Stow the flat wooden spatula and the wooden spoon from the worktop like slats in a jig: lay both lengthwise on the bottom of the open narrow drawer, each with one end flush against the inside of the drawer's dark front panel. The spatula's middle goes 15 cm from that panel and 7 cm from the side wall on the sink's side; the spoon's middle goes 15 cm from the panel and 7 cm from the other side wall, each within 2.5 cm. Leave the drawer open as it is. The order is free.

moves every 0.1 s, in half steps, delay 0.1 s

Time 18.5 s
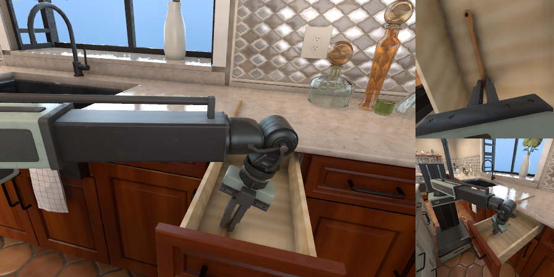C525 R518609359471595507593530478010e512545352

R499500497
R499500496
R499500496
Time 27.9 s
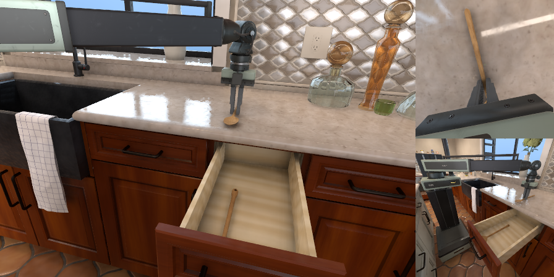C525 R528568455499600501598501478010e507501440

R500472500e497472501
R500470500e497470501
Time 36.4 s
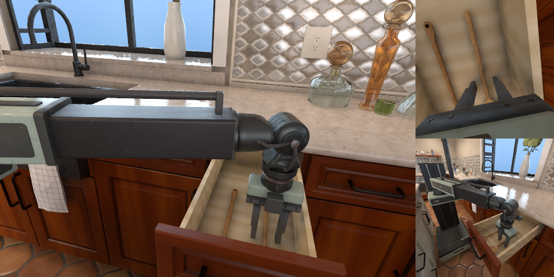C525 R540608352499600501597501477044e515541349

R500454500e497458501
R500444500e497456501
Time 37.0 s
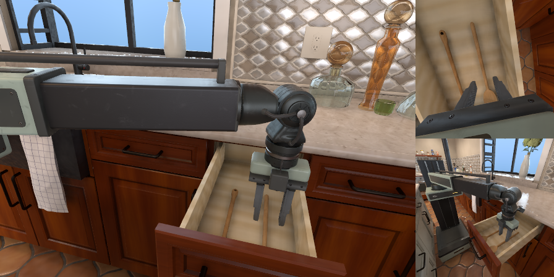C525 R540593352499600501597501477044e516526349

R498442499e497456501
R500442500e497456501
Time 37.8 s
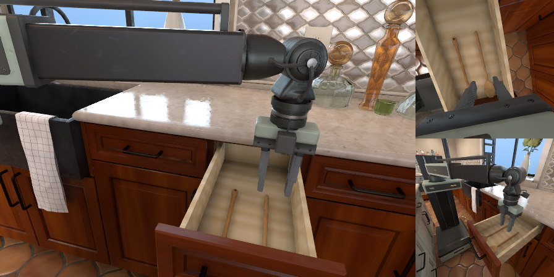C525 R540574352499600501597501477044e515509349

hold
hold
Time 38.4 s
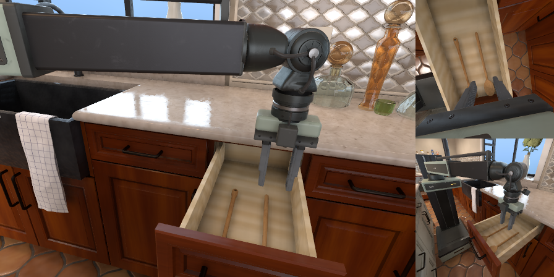C525 R540572352499600501597501477044e515505349

hold
hold
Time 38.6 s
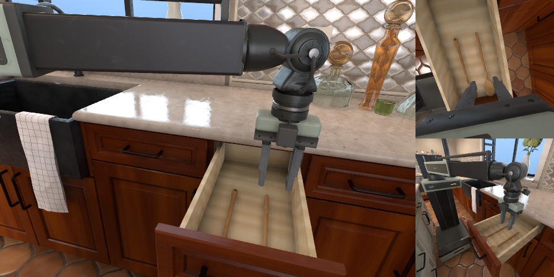C525 R540572352499600501597501477044e515505349

hold
hold
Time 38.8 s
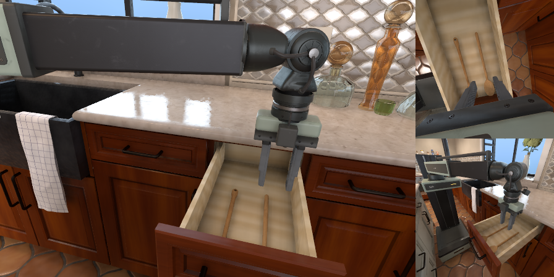C525 R540572352499600501597501477044e515505349

done
